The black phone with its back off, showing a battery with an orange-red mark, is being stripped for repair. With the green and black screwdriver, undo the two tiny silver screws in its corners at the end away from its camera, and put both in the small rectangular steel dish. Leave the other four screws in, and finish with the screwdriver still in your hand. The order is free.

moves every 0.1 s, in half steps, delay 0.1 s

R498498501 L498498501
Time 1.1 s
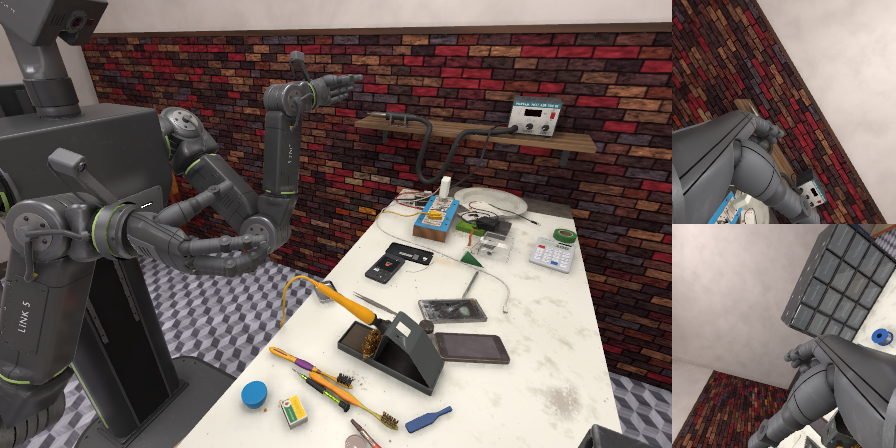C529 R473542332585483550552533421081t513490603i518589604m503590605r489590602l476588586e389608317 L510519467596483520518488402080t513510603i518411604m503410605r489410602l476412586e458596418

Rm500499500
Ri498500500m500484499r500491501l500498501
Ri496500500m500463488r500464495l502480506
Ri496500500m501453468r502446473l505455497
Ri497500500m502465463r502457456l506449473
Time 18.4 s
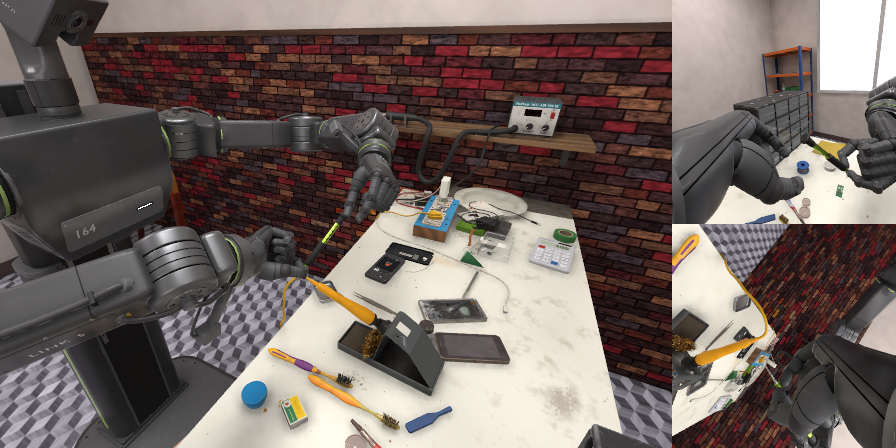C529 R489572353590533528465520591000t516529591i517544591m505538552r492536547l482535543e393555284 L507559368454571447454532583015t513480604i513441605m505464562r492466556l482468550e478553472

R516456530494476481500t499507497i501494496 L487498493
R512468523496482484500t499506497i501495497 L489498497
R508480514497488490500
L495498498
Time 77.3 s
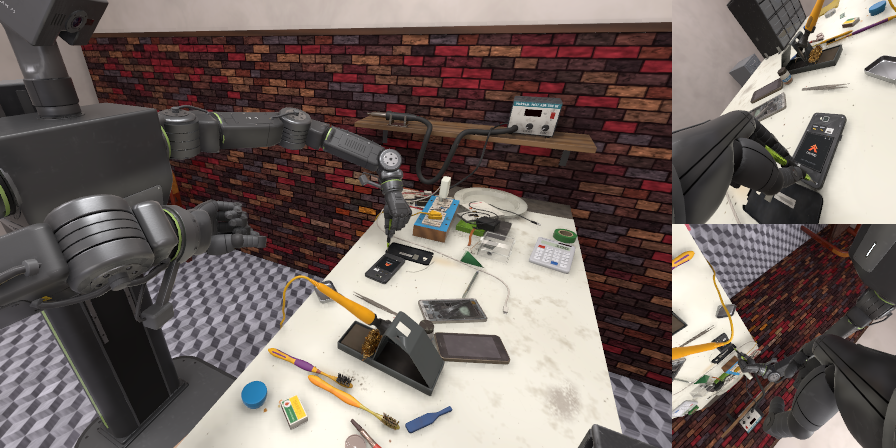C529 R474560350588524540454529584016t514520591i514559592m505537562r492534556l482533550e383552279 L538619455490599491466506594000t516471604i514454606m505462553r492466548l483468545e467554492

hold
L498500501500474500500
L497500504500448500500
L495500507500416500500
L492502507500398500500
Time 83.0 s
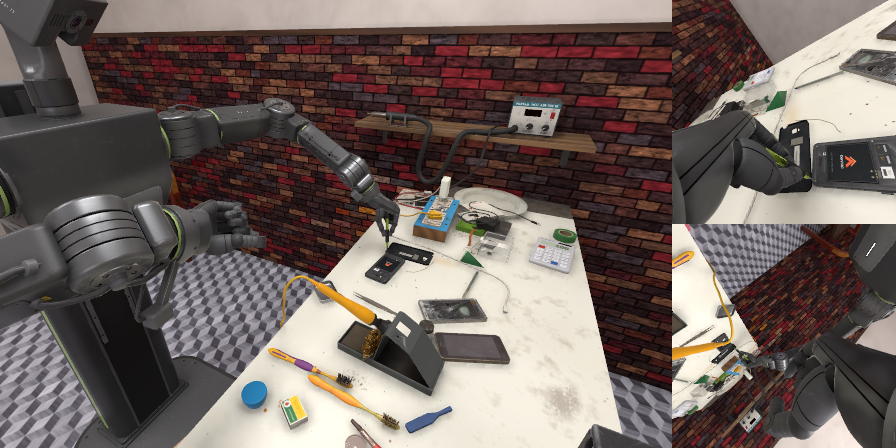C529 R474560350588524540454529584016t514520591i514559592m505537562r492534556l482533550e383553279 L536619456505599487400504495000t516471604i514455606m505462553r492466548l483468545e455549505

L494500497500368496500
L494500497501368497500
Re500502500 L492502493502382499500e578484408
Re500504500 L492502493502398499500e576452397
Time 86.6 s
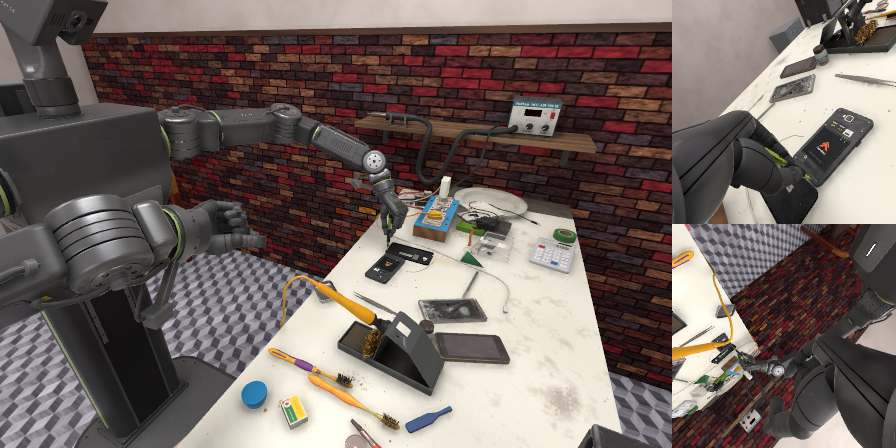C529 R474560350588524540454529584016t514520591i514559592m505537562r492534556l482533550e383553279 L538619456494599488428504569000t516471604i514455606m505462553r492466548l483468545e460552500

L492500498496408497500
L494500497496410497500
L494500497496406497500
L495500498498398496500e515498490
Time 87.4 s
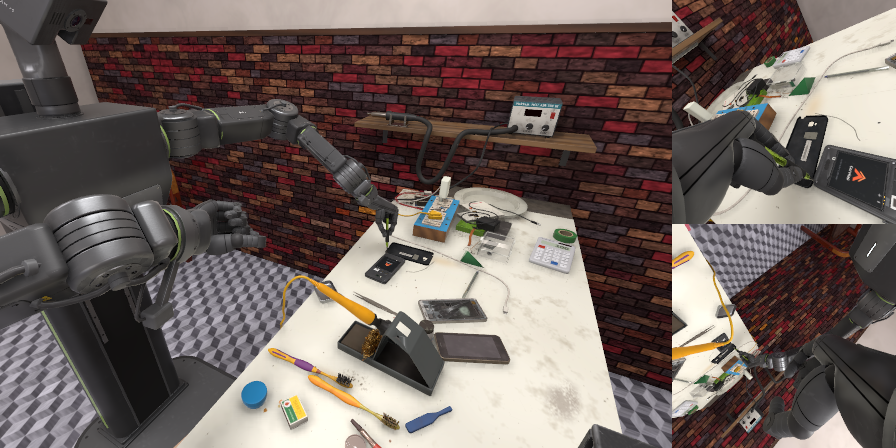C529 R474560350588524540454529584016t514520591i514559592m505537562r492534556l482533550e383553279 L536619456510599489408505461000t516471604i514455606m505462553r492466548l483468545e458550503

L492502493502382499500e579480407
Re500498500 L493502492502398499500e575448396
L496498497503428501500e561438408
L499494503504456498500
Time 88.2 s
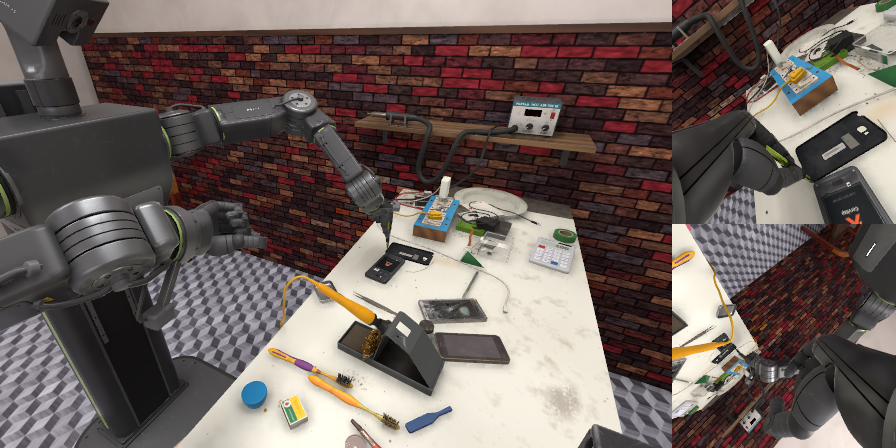C529 R474560350588524540454529584016t514520591i514559592m505537562r492534556l482533550e383553279 L536618456516599499454506411000t516471604i514454606m505462553r492466548l483468545e473542484

Re504500503 L502496504500628500500e418540606
L503496505502644499500
L506494506501640497500
L505494504501628497500
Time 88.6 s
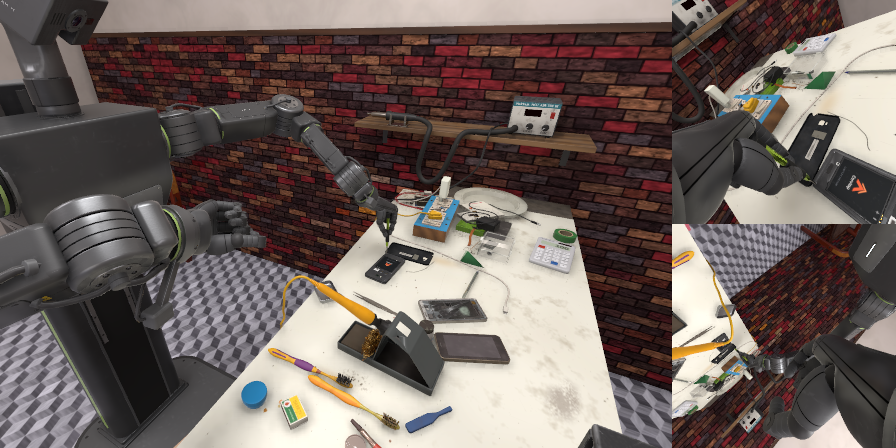C529 R474560350588524540454529584016t514520591i514559592m505537562r492534556l482533550e383552279 L536618456510599490408505460000t516471604i514454606m505462553r492466548l483468545e462546499

L503496501498616496500
L504494500498604496500
L507492501498594496500
L507492501498588496500
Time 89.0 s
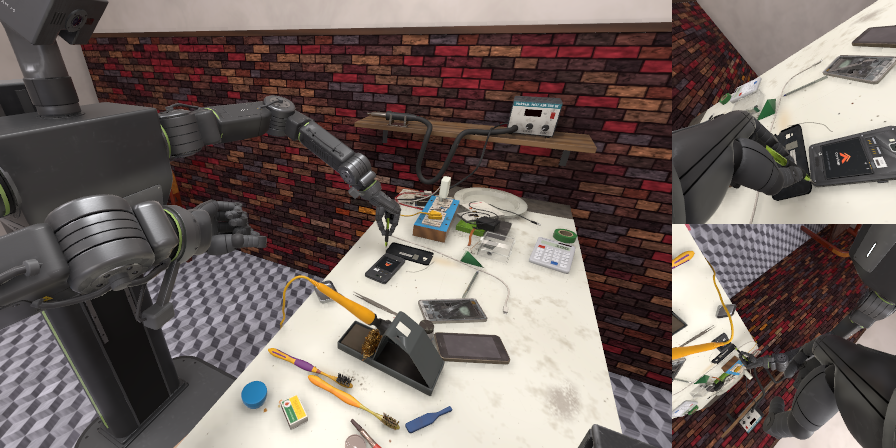C529 R474560350588524540454529584016t514520591i514559592m505537562r492534556l482533550e383553279 L536618456501599487403504524000t516471604i514454606m505462553r492466548l483468545e455548505

Re501500502 L508494498498590496500e526518477
Re500500500 L506494494497604499500e542528459
L504494491496614497500
L501494488495604498500
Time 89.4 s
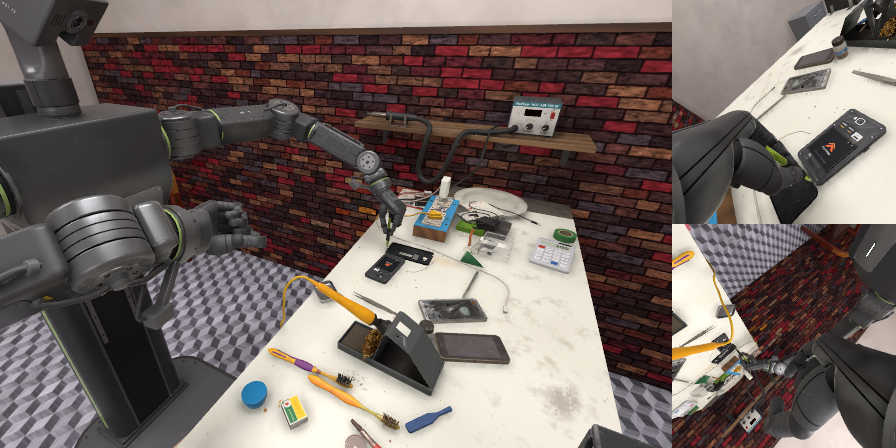C529 R474560350588524540454529584016t514520591i514559592m505537562r492534556l482533550e383552279 L537618456495599488423504564000t516471604i514454606m505462553r492466548l483468545e458549502

L499496489494580497500
L496500493496548497500
L496504497
L497506499
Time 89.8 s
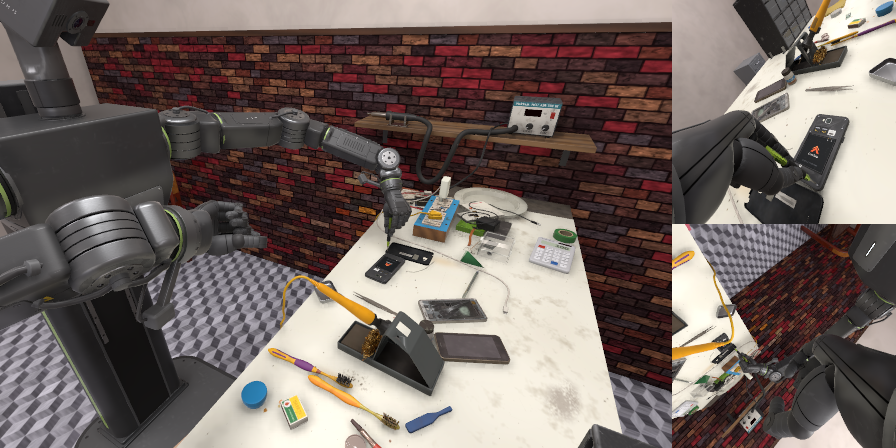C529 R474560350588524540454529584016t514520591i514559592m505537562r492534556l482533550e383552279 L538618455490599489465507593000t516471604i514454606m505462553r492466548l483468545e466554493

L497506499
hold
hold
hold
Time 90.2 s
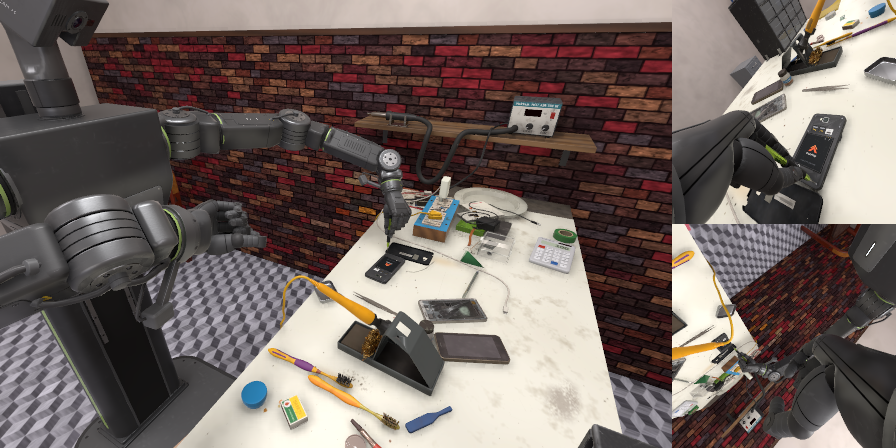C529 R474560350588524540454529584016t514520591i514559592m505537562r492534556l482533550e383552279 L538619455490599489466507594000t516471604i514455606m505462553r492466548l483468545e467555492

hold
hold
L498500501501474502500
L497500504501448502500
L495500507501416502500
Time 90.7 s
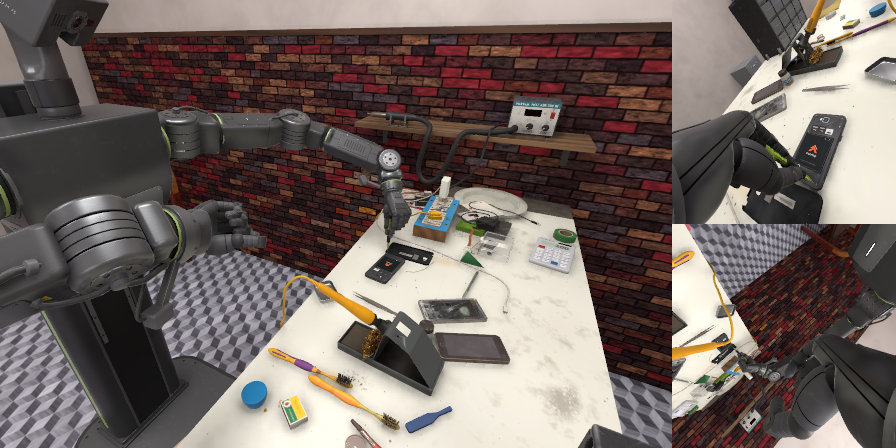C529 R474560350588524540454529584016t514520591i514559592m505537562r492534556l482533550e383552279 L538619455490599489464507593000t516471604i514455606m505462553r492466548l483468545e467554493

L493502508500398500500
L492500507499394498500
L492500502498400496500
L492500498495408496500
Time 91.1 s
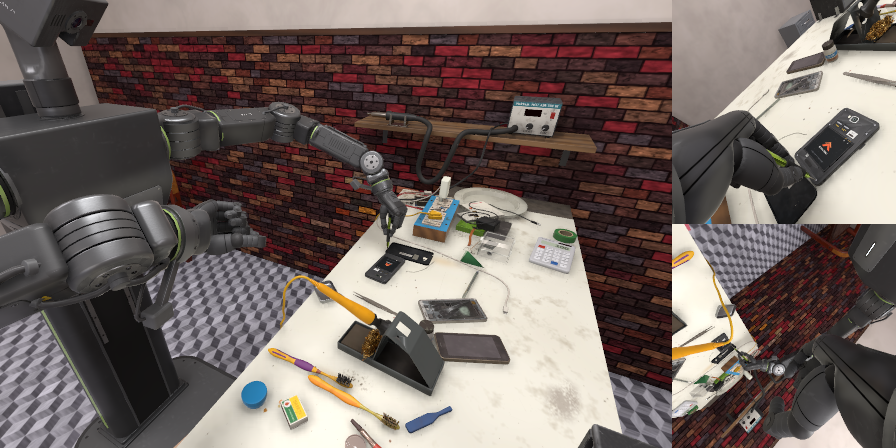C529 R474560350588524540454529584016t514520591i514559592m505537562r492534556l482533550e383552279 L537619456495599487423504564000t516471604i514454606m505462553r492466548l483468545e458551502

L493500495496410497500
L493500495496406497500
L495500498498398496500e515496490
L495500498500386496500
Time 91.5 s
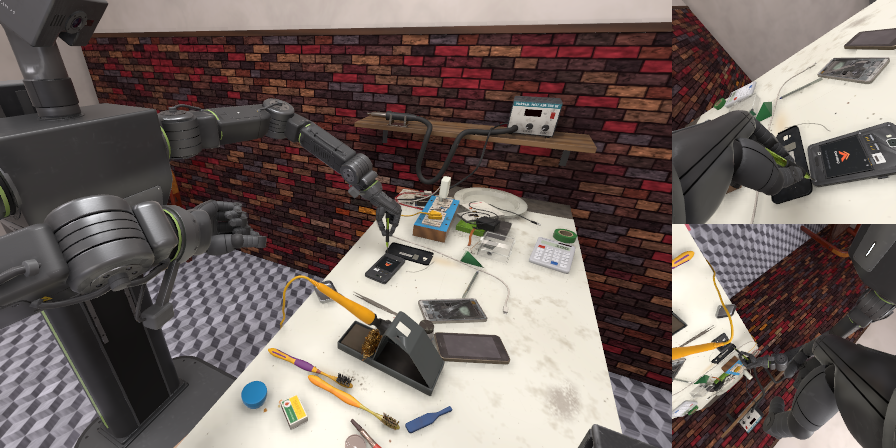C529 R474560350588524540454529584016t514520591i514559592m505537562r492534556l482533550e383552279 L536619456502599485402504517000t516471604i514455606m505462553r492466548l483468545e454550506

L495500498500374496500
L494500497500368496500
L493500495501368497500e574504422
L493502492502384499500e579482410
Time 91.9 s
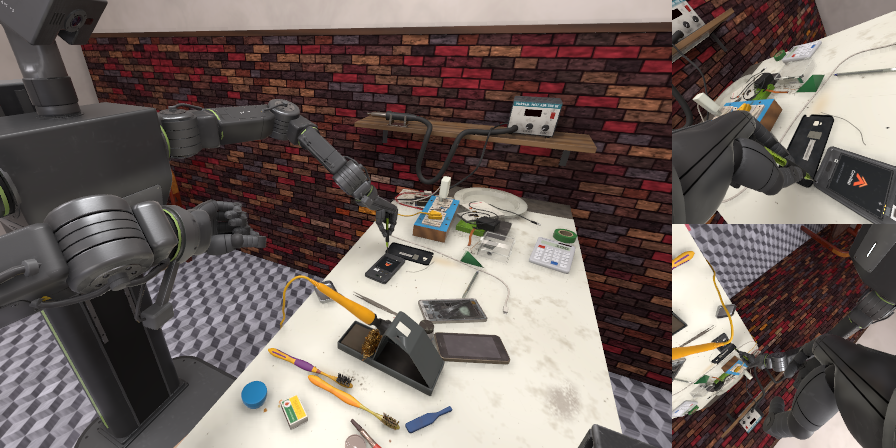C529 R474560350588524540454529584016t514520591i514559592m505537562r492534556l482533550e383552279 L536619456511599489412505453000t516471604i514455606m505462553r492466548l483468545e460550501

Re500504500 L493502492502400499500e576450397
L495498496504426498500e559440411
L499494503
L500492504504488500500
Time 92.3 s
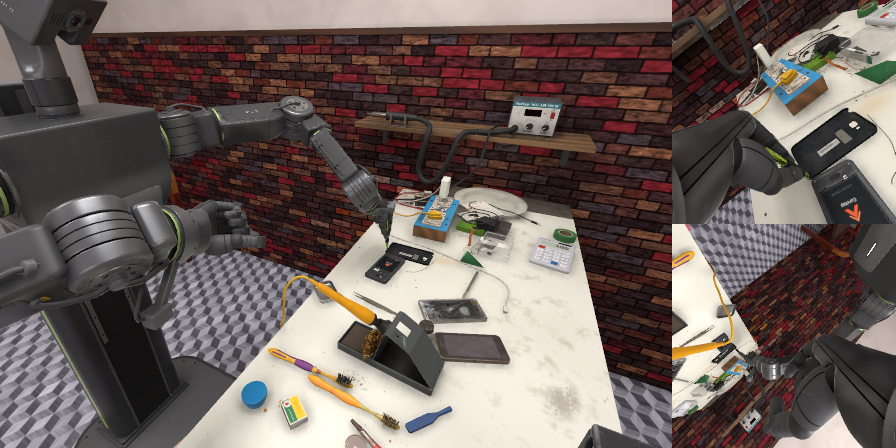C529 R474560350588523540454529584016t514520591i514559592m505537562r492534556l482533550e383552279 L535619455516599497453505412000t516471604i514455606m505462553r492466548l483468545e471545487

L500490504503518501500e495488507
L500488504500554500500e474496541
L499492503500594500500e444518582
Re504502503 L502496504500626500500e418540606
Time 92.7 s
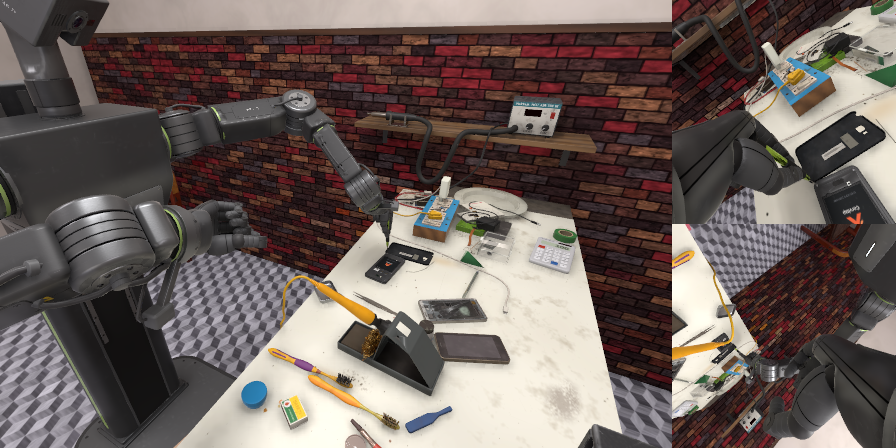C529 R474560350588524540454529584016t514520591i514559592m505537562r492534556l482533550e383552279 L536618456516599498451506413000t516471604i514454606m505462553r492466548l483468545e471541486

L503498505500644500500
L506494506501642497500
L505494504500628496500
L504494503498614496500
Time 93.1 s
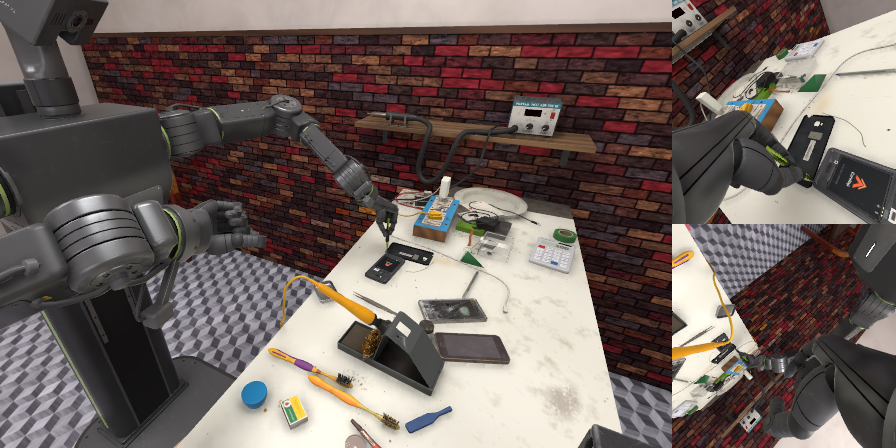C529 R474560350588524540454529584016t514520591i514559592m505537562r492534556l482533550e383553279 L536618456509599489405505468000t516471604i514454606m505462553r492466548l483468545e459547502

L504494500498602496500
L505492502498594496500
L507492501498588496500
Re501500502 L506492499498588496500e524514478
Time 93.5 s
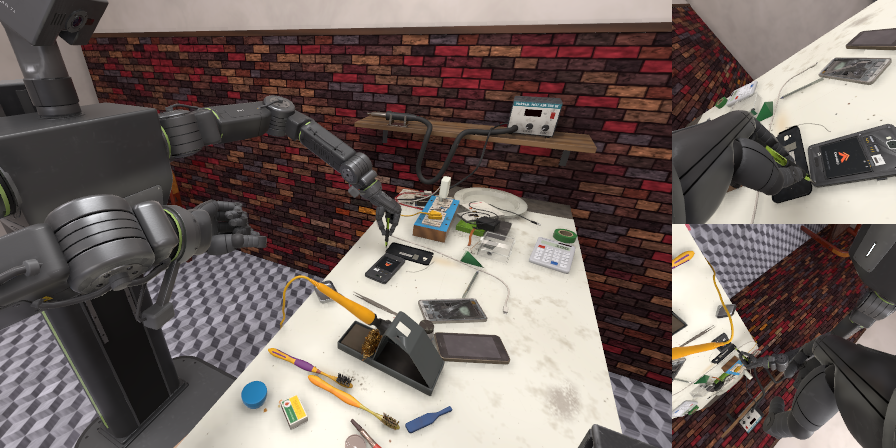C529 R474560350588524540454529584016t514520591i514559592m505537562r492534556l482533550e383553279 L536618456500599486404504528000t516471604i514454606m505462553r492466548l483468545e455548505

L507494496499600498500
L504494491496612497500
L502494487496606497500
L501496488494586497500
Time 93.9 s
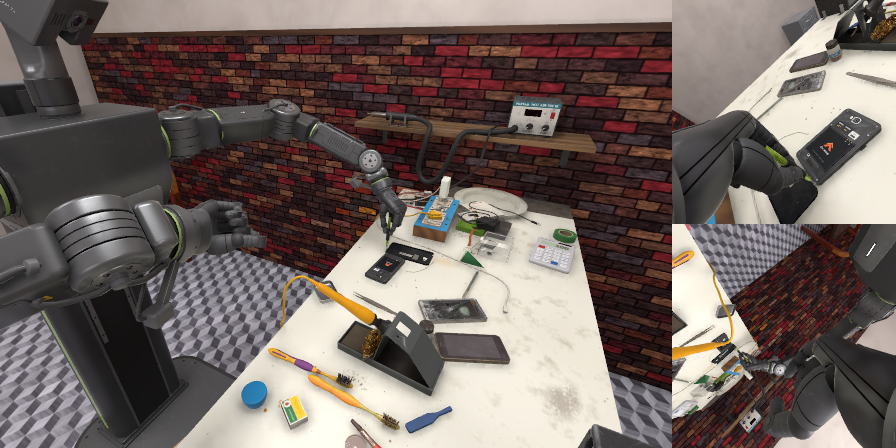C529 R474560350588524540454529584016t514520591i514559592m505537562r492534556l482533550e383553279 L537618456493599489432504573000t516471604i514454606m505462553r492466548l483468545e460550500

L498500492496554497500
L496502497
L497504499
L498506501
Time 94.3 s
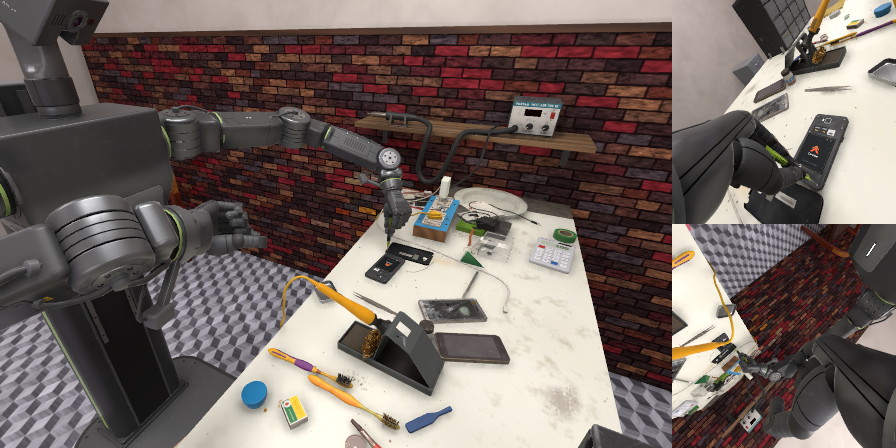C529 R474560350588524540454529584016t514520591i514559592m505537562r492534556l482533550e383553279 L538618455490599489465507593000t516471604i514454606m505462553r492466548l483468545e467553492

L497504499
hold
hold
L497500499502476499500
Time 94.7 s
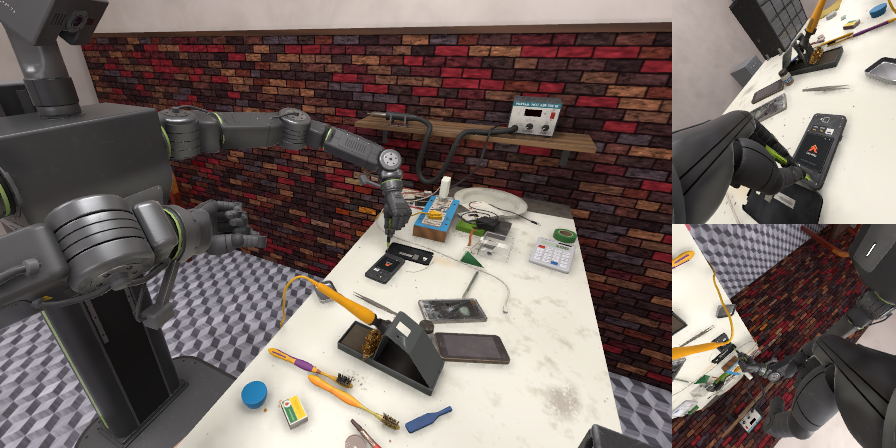C529 R474560350588524540454529584016t514520591i514559592m505537562r492534556l482533550e383553279 L538619455490599489466507594000t516471604i514455606m505462553r492466548l483468545e467554492

L496500502503450501500
L496500505503418501500
L492502507500398500500
L491500505499394498500
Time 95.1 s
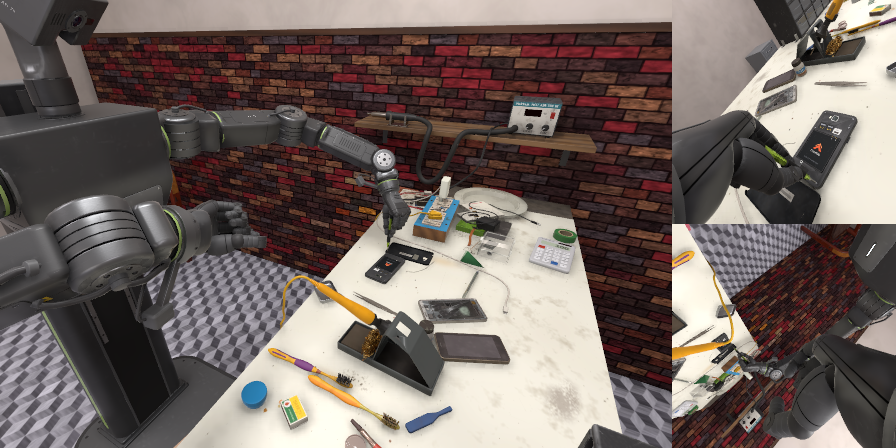C529 R474560350588524540454529584016t514520591i514559592m505537562r492534556l482533550e383553279 L538619455491599489446505584000t516471604i514454606m505462553r492466548l483468545e463552497

L491500500496402497500
L492500498496410497500
L494500497496412497500
L494500497498408496500
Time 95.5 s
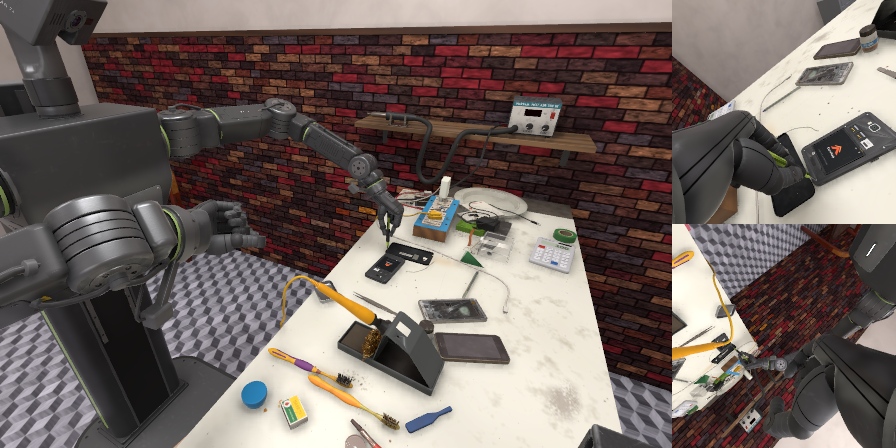C529 R474560350588524540454529584016t514520591i514559592m505537562r492534556l482533550e383553279 L537619456498599486409504542000t516471604i514455606m505462553r492466548l483468545e456549505

L495500498498400496500
L495500498500388496500
L495500498500380496500
L495500496500374496500e563496441
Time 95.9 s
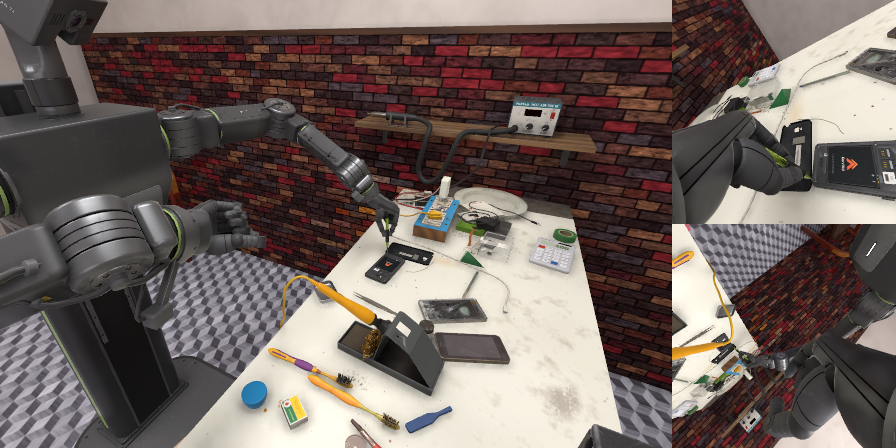C529 R474560350588524540454529584016t514520591i514559592m505537562r492534556l482533550e383553279 L536619456506599487401504489000t516471604i514455606m505462553r492466548l483468545e456549505

L494500497501378497500
L495500496502388499500e569490422
Re500502500 L494498497502412499500e559486427
L496496497502446499500
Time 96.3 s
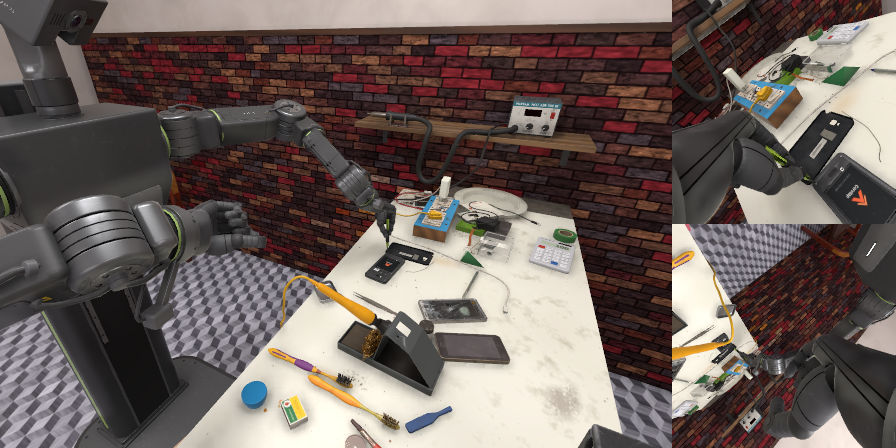C529 R474560350588524540454529584016t514520591i514559592m505537562r492534556l482533550e383553279 L536619456514599493430505429000t516471604i514455606m505462553r492466548l483468545e465549495

L497492499502480499500
L498488501503506501500
L504484498503538501500
L515486494503576501500
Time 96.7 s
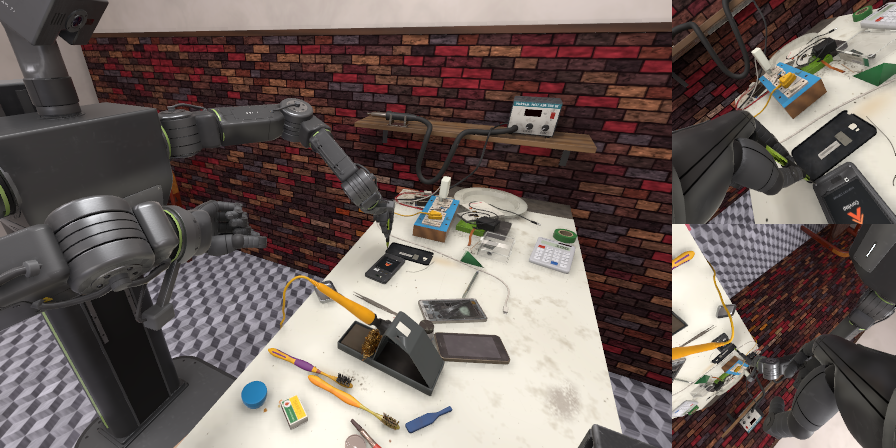C529 R474560350588524540454529584016t514520591i514559592m505537562r492534556l482533550e383553279 L536618456516599496446506416000t516471604i514454606m505462553r492466548l483468545e469547490

L526488488500610500500
L529492487500628500500
L528494485499630498500
L525496487499624498500
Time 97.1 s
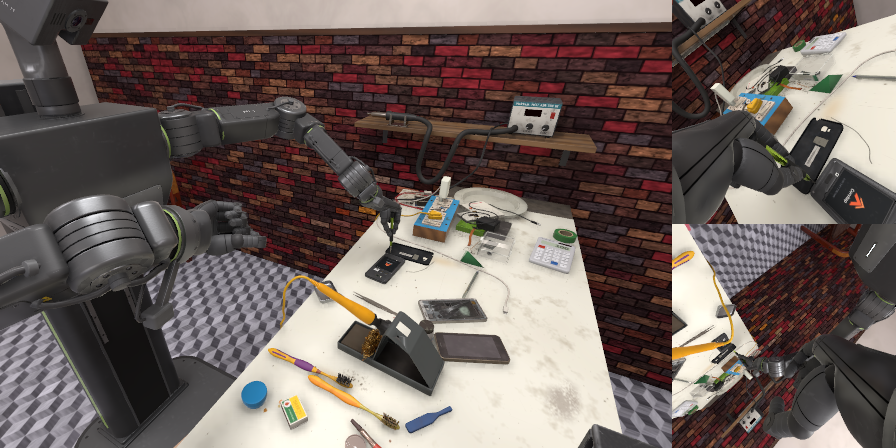C529 R474560350588524540454529584016t514520591i514559592m505537562r492534556l482533550e383553279 L539617454511599491412505453000t516471604i514454606m505462553r492466548l483468545e463547498

L522496486499616498500
L523494488498604496500e508494493
L523492488497592495500
L526492488497586495500
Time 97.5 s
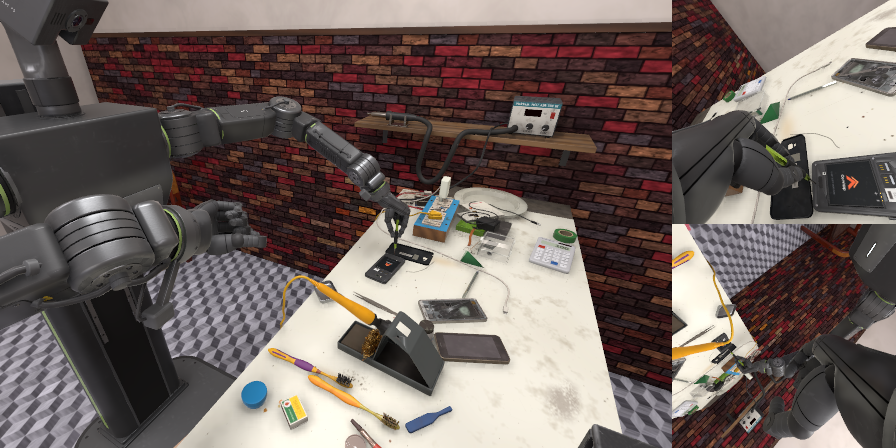C529 R474560350588524540454529584016t514520591i514559592m505537562r492534556l482533550e383553279 L542617451501599487402503518000t516471604i514454606m505462553r492466548l483468545e460548500

Re500500500 L525494487498592496500e536536458
L524496482499602498500
L518500479496600497500
L514502479494584497500
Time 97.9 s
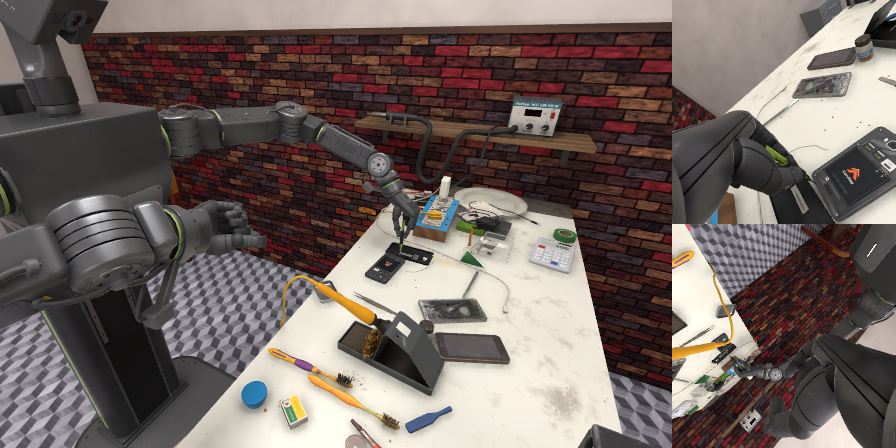C529 R474560350588524540454529584016t514520591i514559592m505537562r492534556l482533550e383552279 L547617450494599488423503564000t516471604i514454606m505462553r492466548l483468545e466551494

L506506485496556497500
L501508493
L498508496
L497508499
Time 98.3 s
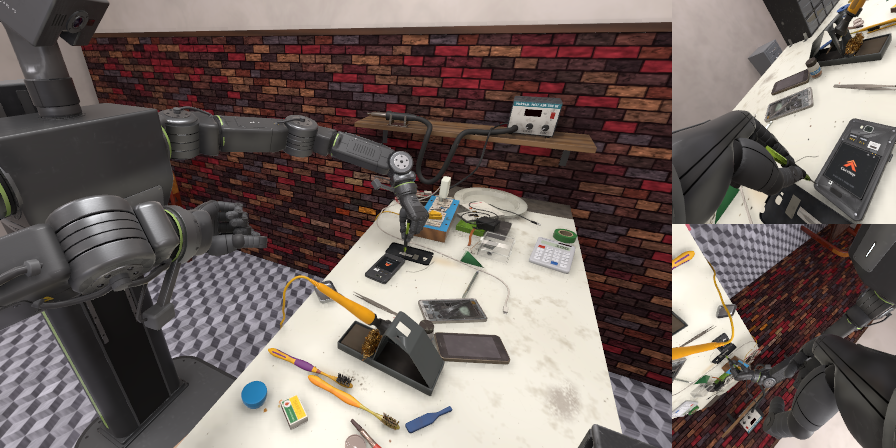C529 R474560350588524540454529584016t514520591i514559592m505537562r492534556l482533550e383552279 L549618448491599488453506588000t516471604i514454606m505462553r492466548l483468545e473557483

hold
hold
hold
hold
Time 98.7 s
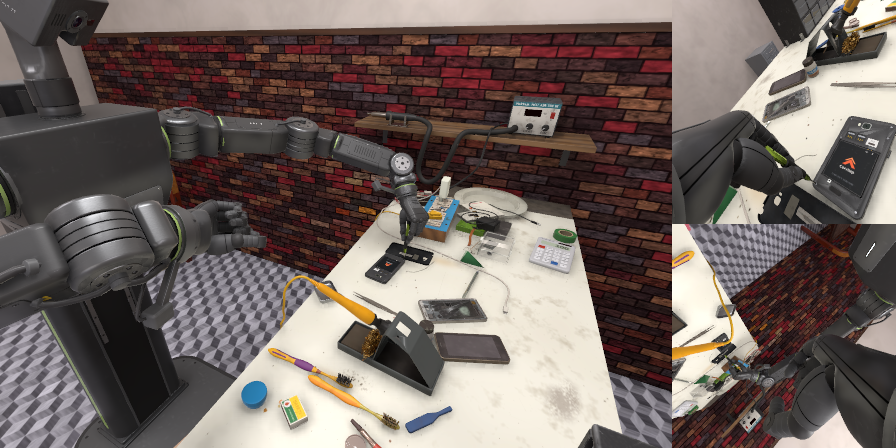C529 R474560350588524540454529584016t514520591i514559592m505537562r492534556l482533550e382552279 L549619447491599489453506588000t516471604i514454606m505462553r492466548l483468545e473558482

L496500500499476498500
L496500502499450498500
L496500505500424500500
L494500506500408500500
L493500504497404499500e471454547
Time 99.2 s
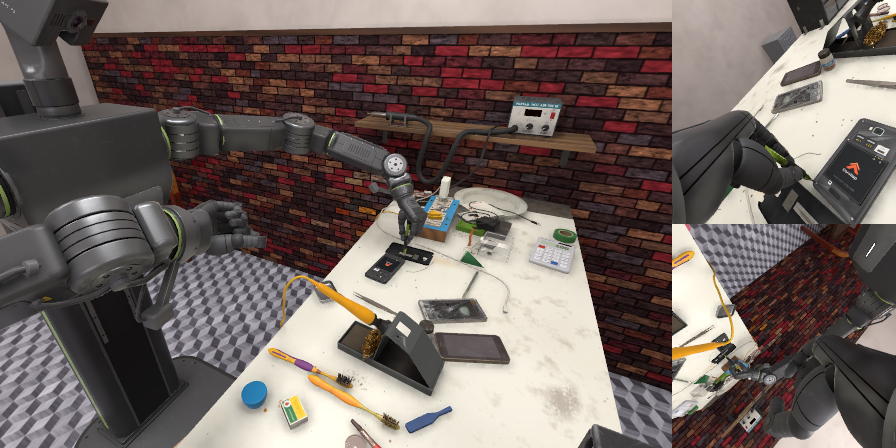C529 R474560350588524540454529584016t514520591i514559592m505537562r492534556l482533550e383552279 L549619448493599488436505577000t516471604i514454606m505462553r492466548l483468545e469556489

L491500500496408497500
L489502497496416497500
Re504500503 L489502497496414497500e491494509
L492502498496400497500e499516498
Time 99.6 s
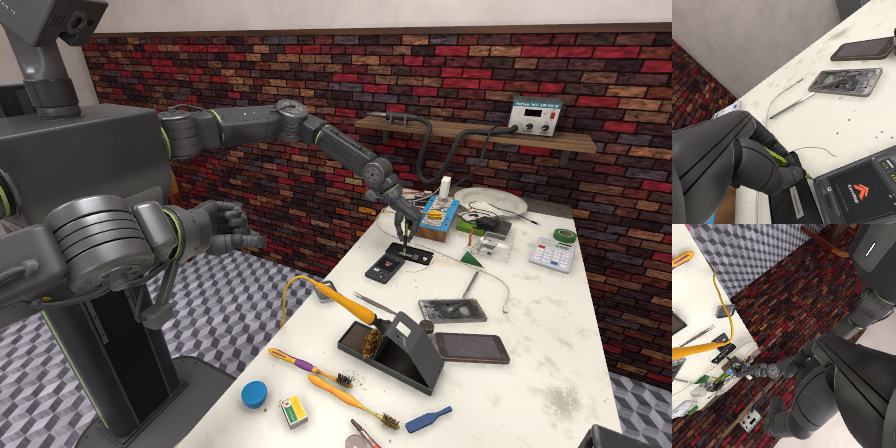C529 R474560350588524540454529584016t514520591i514559592m505537562r492534556l482533550e383553279 L548619449500599486406505534000t516471604i514454606m505462553r492466548l483468545e465548495

L496500500498384496500
L498500501500374496500
L496500497500370496500e549508435
L494500494501368497500
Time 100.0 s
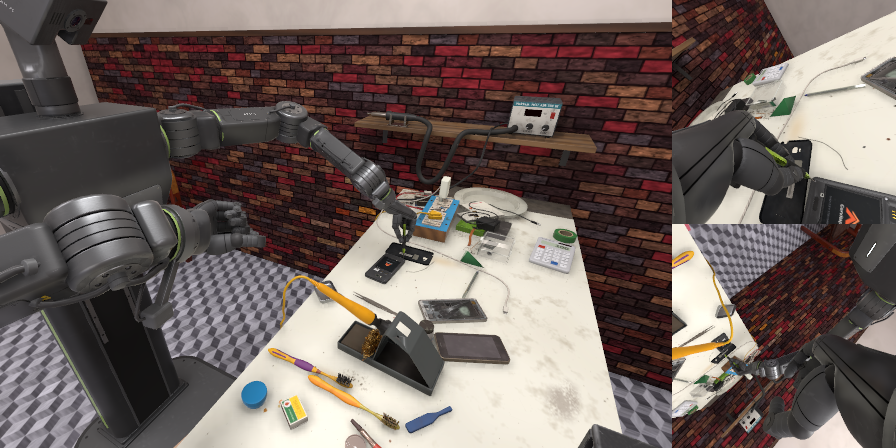C529 R474560350588524540454529584016t514520591i514559592m505537562r492534556l482533550e383552279 L547619449508599487403505476000t516471604i514455606m505462553r492466548l483468545e466550494

L492500493501372497500e563494398
L492502493502384499500e562480387
L493500495502408499500e552464395
L497496499504442500500e533470426
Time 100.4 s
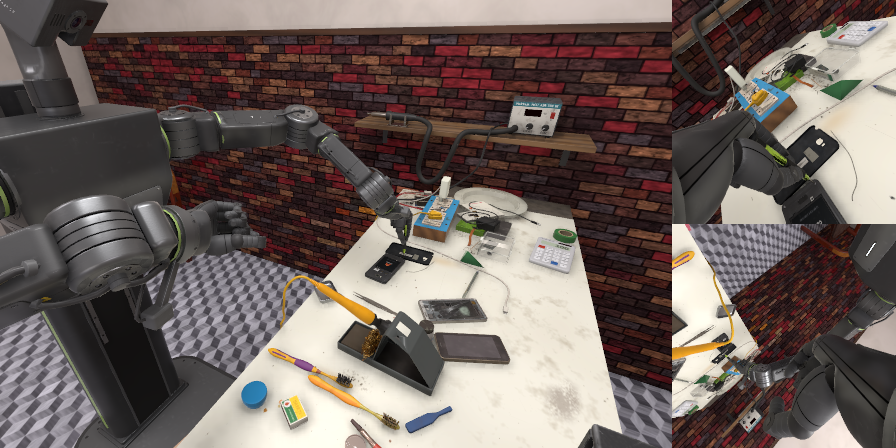C529 R474560350588524540454529584016t514520591i514559592m505537562r492534556l482533550e383552279 L546619448515599495442505418000t516471604i514455606m505462553r492466548l483468545e475550480

L498492501503476501500
L499490503503510501500
L499488503502544499500
L500490504502582499500e467486570
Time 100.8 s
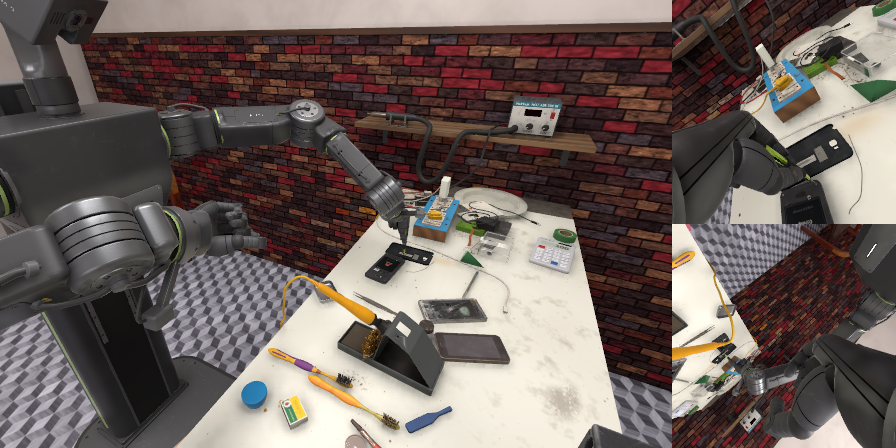C529 R474560350588524540454528584016t514520591i514559592m505537562r492534556l482533550e382552279 L546619448516599500462506408000t516471604i514454606m505462553r492466548l483468545e478546473

L503494505500614500500e452500596
L503498505500634500500
L504498503500640500500
L502496504500634500500
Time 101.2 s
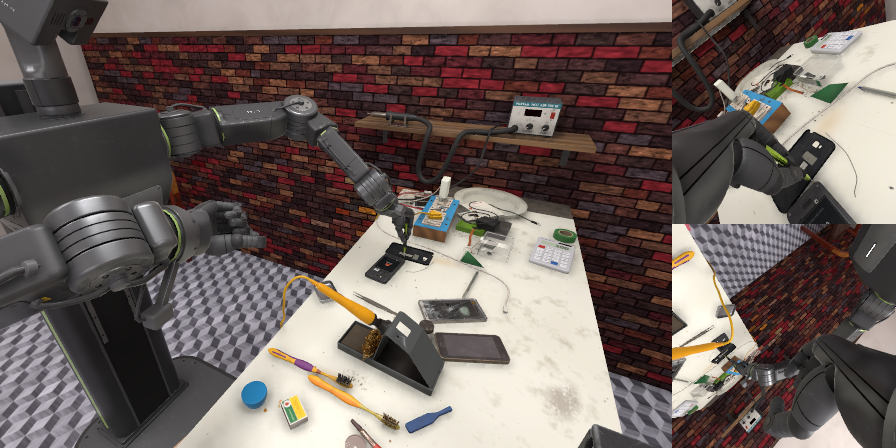C529 R474560350588524540454529584016t514520591i514559592m505537562r492534556l482533550e382552279 L547618448513599492420506441000t516471604i514454606m505462553r492466548l483468545e472545486

L501496502499626498500
L503494501499610498500
Re504502503 L507494501498598496500e493514508
L509492500497586495500
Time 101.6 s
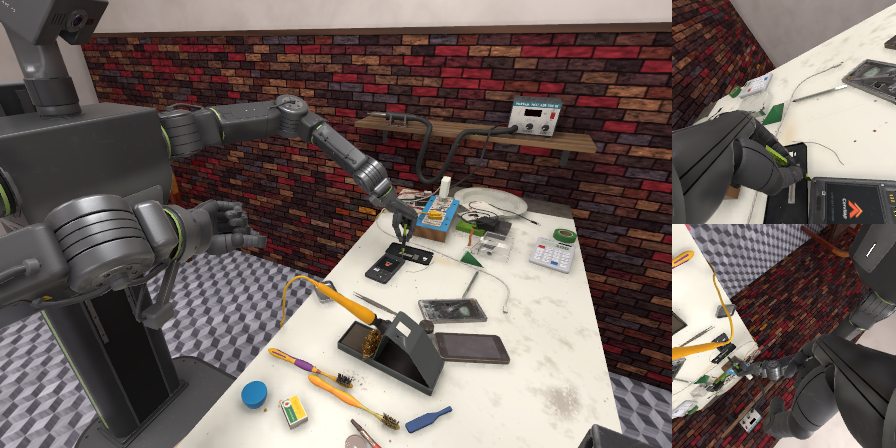C529 R474560350588524540454529584016t514520591i514559592m505537562r492534556l482533550e383552279 L547619448503599487400504509000t516471604i514454606m505462553r492466548l483468545e465546495

L508494498498588496500e509552486
L507494496499598498500
L503496494497606499500
L501496493495598498500
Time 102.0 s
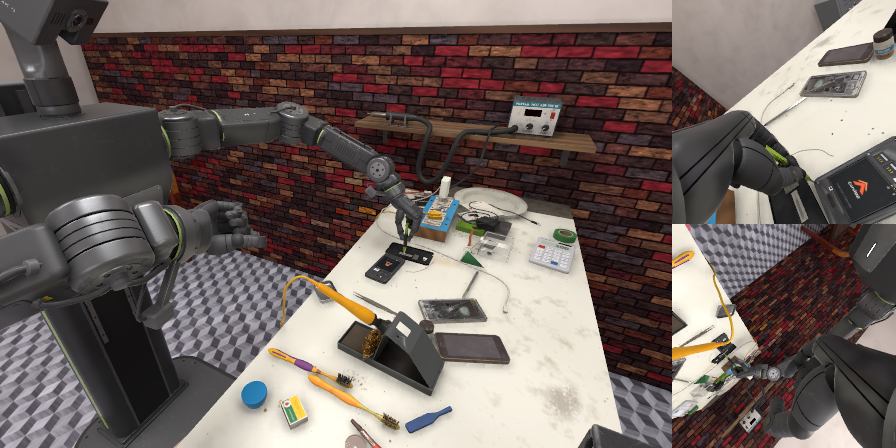C529 R474560350588524540454529584016t514520591i514559592m505537562r492534556l482533550e383553279 L548618448496599488417504556000t516471604i514454606m505462553r492466548l483468545e466552494

L498498492494576497500
L496500493496544497500
L496502497499520498500
L496504500
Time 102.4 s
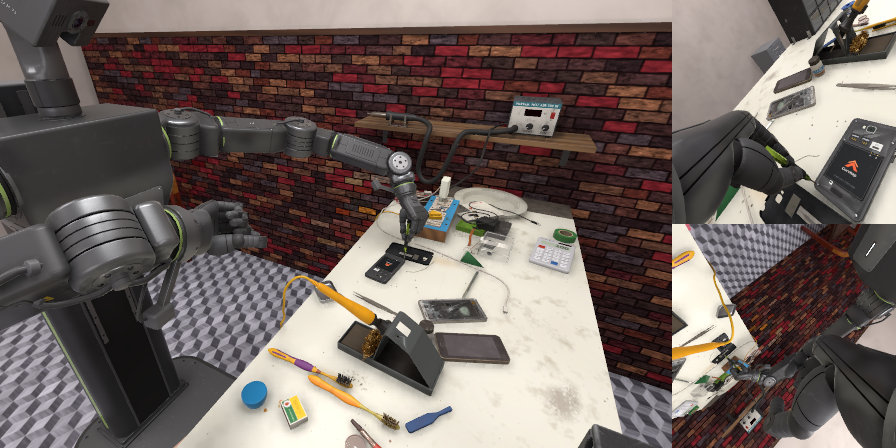C529 R474560350588524540454529584016t514520591i514559592m505537562r492534556l482533550e383553279 L549618447491599488451506587000t516471604i514454606m505462553r492466548l483468545e472558484

L496506500
L497504499
hold
hold
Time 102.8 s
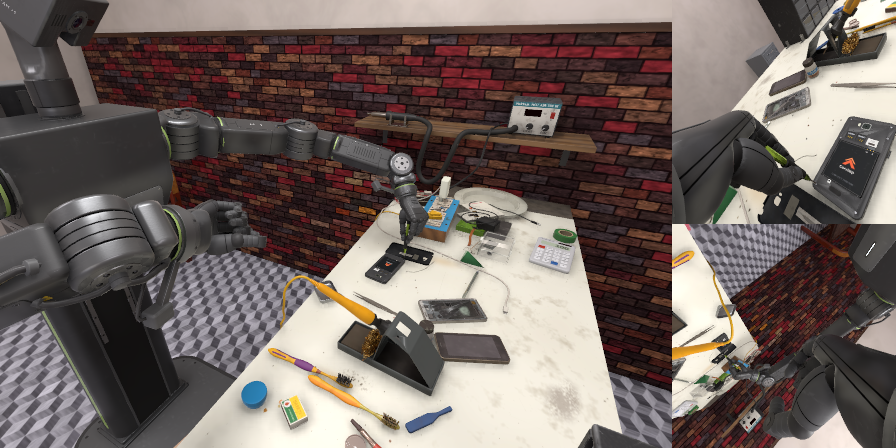C529 R474560350588524540454529584016t514520591i514559592m505537562r492534556l482533550e383553279 L549619448491599488454507588000t516471604i514455606m505462553r492466548l483468545e473559482

L498500501500476500500
L496500502500450500500
L496500505500424500500
L494500506500408500500
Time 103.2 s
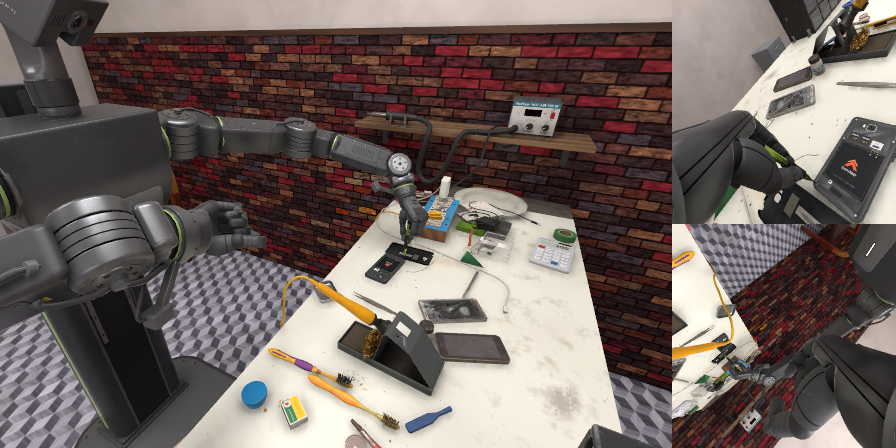C529 R474560350588524540454529584016t514520591i514559592m505537562r492534556l482533550e383553279 L549619448492599488445506583000t516471604i514455606m505462553r492466548l483468545e471558486

L492500502499404498500e468454549
L491500500496406497500
L489500497496414497500
L489502497496412497500
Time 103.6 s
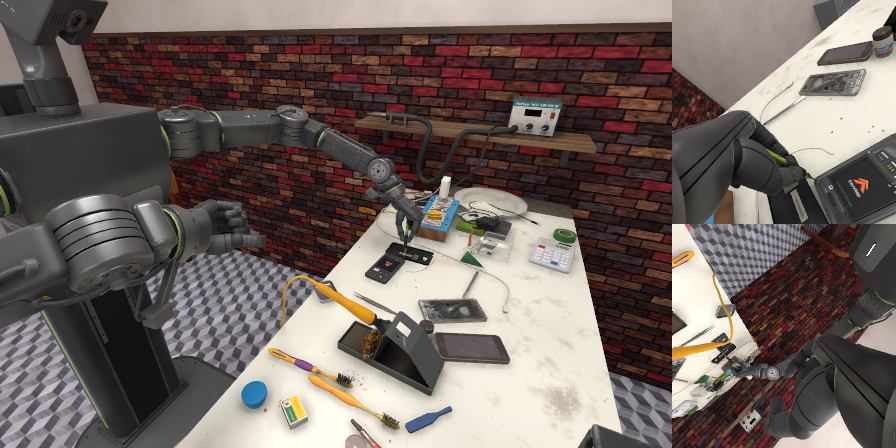C529 R474559350588524540454529584016t514520591i514559592m505537562r492534556l482533550e383553279 L549619449499599487411505545000t516471604i514454606m505462553r492466548l483468545e465551495

L492502498498402496500
L495500498498390496500
L495500498500380496500
L496500497500374496500
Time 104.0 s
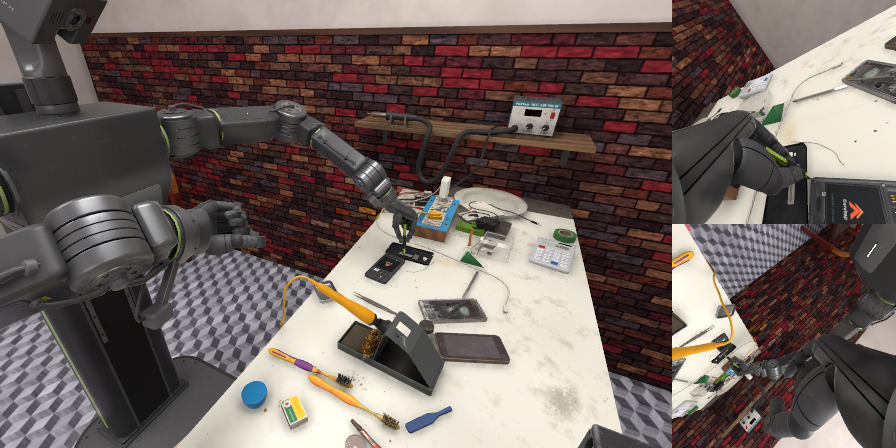C529 R474560350588524540454529584016t514520591i514559592m505537562r492534556l482533550e383552279 L547619448506599487400505494000t516471604i514454606m505462553r492466548l483468545e465550495

L494500497501370497500e553512421
L493500495501372497500
L491502491502384499500e561482390
Re503500501 L492502493502404499500e554458389
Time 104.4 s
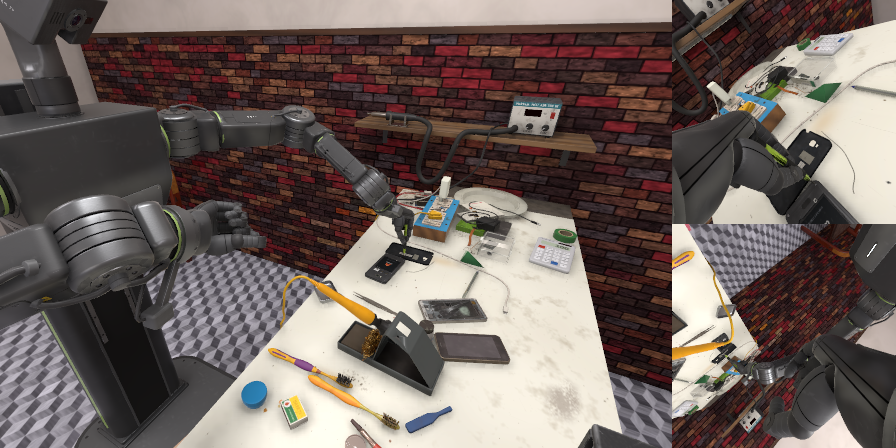C529 R474560350588524540454529584016t514520591i514559592m505537562r492534556l482533550e383553279 L547619448514599493428505430000t516471604i514455606m505462553r492466548l483468545e472552485

L496496497503438501500e537456416
L499492503502472499500
L500490504503506501500
L500488504502538499500
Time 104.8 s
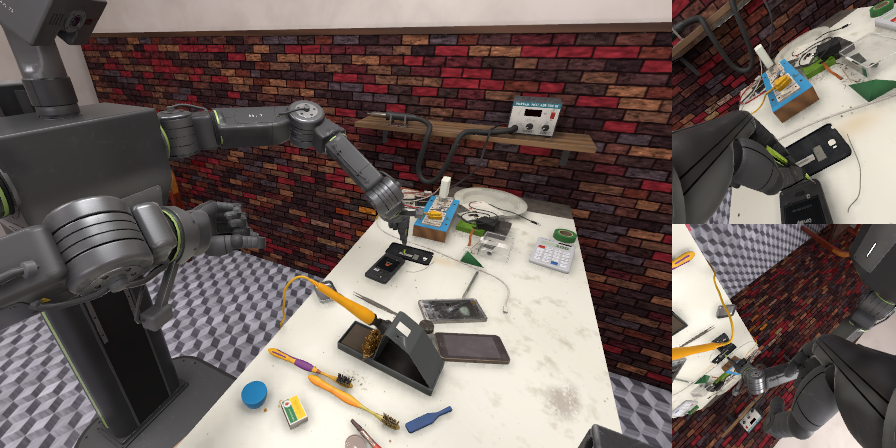C529 R474560350588524540454528584016t514520591i514559592m505537562r492534556l482533550e383552279 L546619447516599500463506407000t516471604i514454606m505462553r492466548l483468545e479546472

L500488504502578499500e470486566
L501494506500612500500e452496596
L501498506500634500500
L502498504500640500500
